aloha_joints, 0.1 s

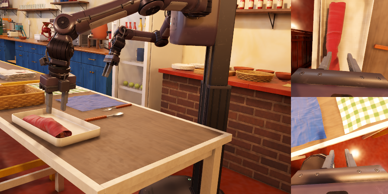R joints 10 56 -16 110 -70 -27 80, 469 -263 101, 34 24 -91, 45 -89 -7, 30. L joints 88 42 -122 45 -55 28 54, 609 443 88, 12 -13 -98, -74 -67 0, 44. Torso joints 790. Base. Camera 405 1418 362, -10 -97 -22, -99 9 5
[1.538, 0.739, -2.133, 0.780, -0.964, 0.495, 0.936, 0.40, 0.166, 0.980, -0.285, 1.920, -1.219, -0.478, 1.397, 0.27, 0.790, 0.000, 0.000, 0.000]

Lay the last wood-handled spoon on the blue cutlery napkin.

[1.544, 0.768, -2.107, 0.838, -0.971, 0.441, 0.981, 0.40, 0.165, 0.981, -0.284, 1.922, -1.219, -0.478, 1.397, 0.27, 0.790, 0.000, 0.000, 0.000]
